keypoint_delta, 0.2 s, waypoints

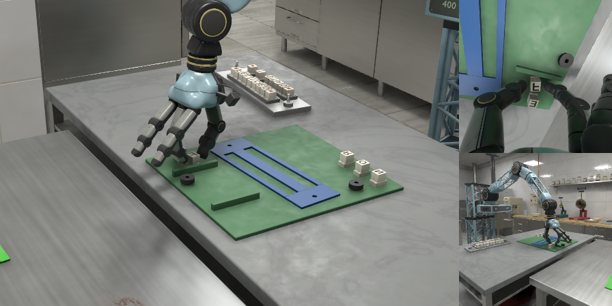R -62 659 1418, -9 99 -9, -70 -12 -70, 30, tips 0 -27 176, 30 124 157, 0 26 178, -30 125 156. Camera 702, 1 42 91, 100 -2 0

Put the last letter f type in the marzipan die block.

R500500500492499490510503509t500505500i500500499m500493500r500501500
